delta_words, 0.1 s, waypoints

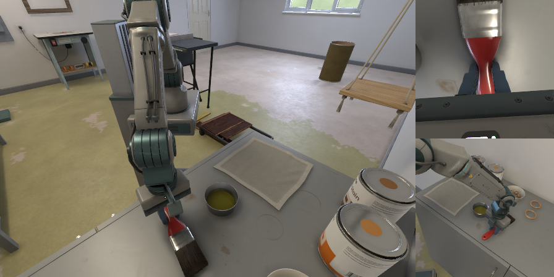R -102 446 278, 0 100 0, -84 0 -55, 23. Camera 460, -1 59 81, 100 1 0

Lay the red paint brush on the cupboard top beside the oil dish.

R left 5 up 15 near 10 ccw 4 close 10
